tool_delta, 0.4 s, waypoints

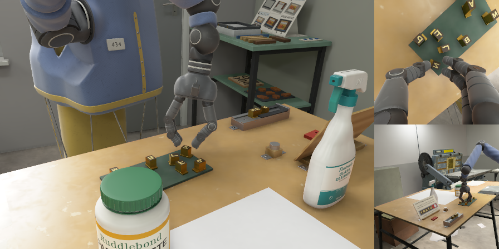R 10 398 788, -14 97 -21, -98 -11 15, 26, tips 0 -25 176, 15 23 178, -15 23 178. Base. Camera 456, 1 41 91, 100 -2 0

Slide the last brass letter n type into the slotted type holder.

R500498521500500500499t500500500i500500500m500500500 B500500500
